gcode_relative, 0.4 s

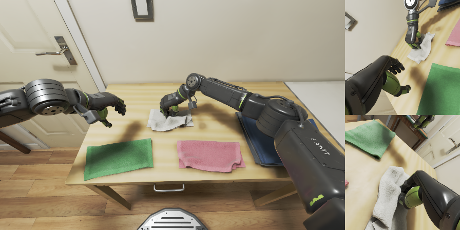R 547 22 822, 1 5 -100, 2 100 5, 4, tips 15 28 124, 21 47 125, 4 48 125, -13 47 122, -28 49 109. L 434 209 946, 8 0 -100, -86 50 -7, 48, tips 15 -15 124, 21 -78 125, 4 -78 125, -13 -79 122, -27 -81 109. Base. Head 0 49. Camera 100 1 1345, 66 0 -75, 0 -100 0

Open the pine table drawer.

T1 G91 G1 X-0.7 Y-0.4 Z40.4 A-0.8 B-0.2 C-0.1 S0.0
T2 G91 G1 X-0.2 Y0.0 Z0.1
